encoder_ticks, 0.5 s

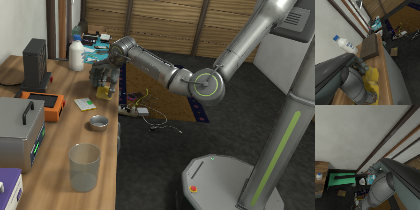R joints 132 14 22 15 -114 20, 673 -22 1725, 0 0 -100, 100 0 0, 114, tips 18 -13 147, 25 124 148, 5 125 149, -15 125 145, -33 123 122. L joints 10 33 90 46 -63 -30, 609 450 819, 6 9 -99, -88 48 -1, 73, tips 18 -10 148, 25 -102 150, 5 -100 149, -15 -96 145, -33 -99 130. Torso joints 841. Camera -11 1275 1365, 36 -79 -50, -85 -49 17
3552,2208,2296,2220,750,2277,114,18,-13,147,25,124,148,5,125,149,-15,125,145,-33,123,122,2160,2427,3070,2569,1328,1708,73,18,-10,148,25,-102,150,5,-100,149,-15,-96,145,-33,-99,130,841

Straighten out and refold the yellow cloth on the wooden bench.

3551,2208,2295,2220,751,2277,114,18,-13,147,25,124,148,5,125,149,-15,125,145,-33,123,122,2191,2473,3074,2650,1279,1676,15,21,-54,139,24,-77,146,5,-85,146,-15,-92,145,-32,-95,130,841
